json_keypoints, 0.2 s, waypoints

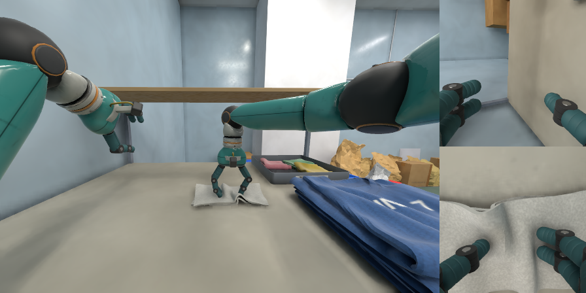R 636 -89 21, 0 3 -100, 8 100 3, 51, tips 0 -34 145, 12 34 146, -12 34 146. L 613 185 213, 90 -7 -43, -43 5 -90, 69, tips 0 44 145, 12 -42 147, -12 -43 147. Base. Head -6 9. Camera 193 -9 236, 98 -10 -15, -10 -99 0
{"right": {"points": [635.4, -92.2, 141.2, 632.8, -124.2, 20.2, 638.6, -53.6, 22.2], "thumb": [0.0, -34.0, 144.7], "index": [11.5, 33.8, 146.2], "middle": [-11.5, 34.1, 146.3]}, "left": {"points": [505.4, 193.9, 265.4, 593.9, 187.1, 173.1, 632.4, 182.9, 253.5], "thumb": [0.0, 43.8, 145.4], "index": [11.5, -42.3, 146.5], "middle": [-11.5, -42.8, 146.7]}, "base": [0.0, 0.0, 0.000], "head": [-0.101, 0.150]}

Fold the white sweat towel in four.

{"right": {"points": [635.3, -92.5, 138.0, 631.9, -130.2, 17.0, 638.6, -48.5, 19.1], "thumb": [0.0, -41.0, 145.7], "index": [11.5, 38.8, 147.2], "middle": [-11.5, 38.4, 147.1]}, "left": {"points": [505.9, 193.8, 265.3, 594.2, 187.1, 172.7, 633.0, 182.8, 253.6], "thumb": [0.0, 43.7, 145.3], "index": [11.5, -42.7, 146.6], "middle": [-11.5, -42.5, 146.5]}, "base": [0.0, -0.1, 0.000]}
